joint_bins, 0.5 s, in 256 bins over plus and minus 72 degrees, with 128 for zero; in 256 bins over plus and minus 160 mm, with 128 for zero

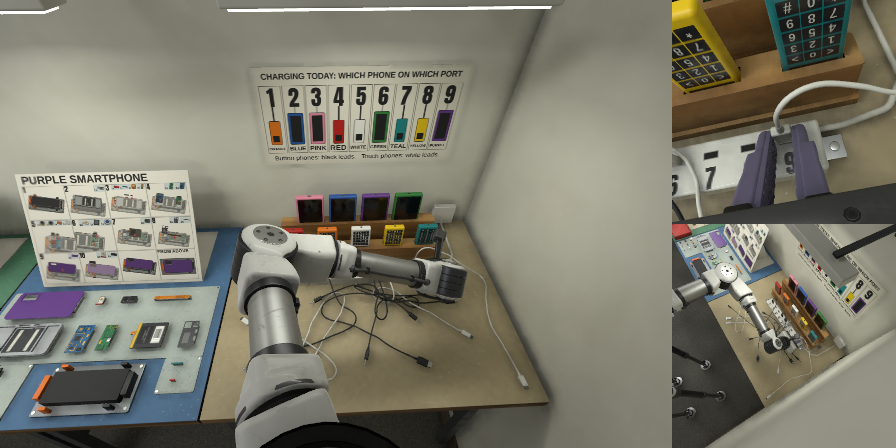R joints -21 81 114 105 -25 -76 -105, 783 -242 53, 73 0 -68, 0 -100 1, 15. Torso joints 688. Base. Head -3 44. Camera 252 -4 724, 72 -3 -69, -5 -100 0

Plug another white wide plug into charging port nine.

128 126 129 126 130 129 128 1 128 128 128 128 128 128
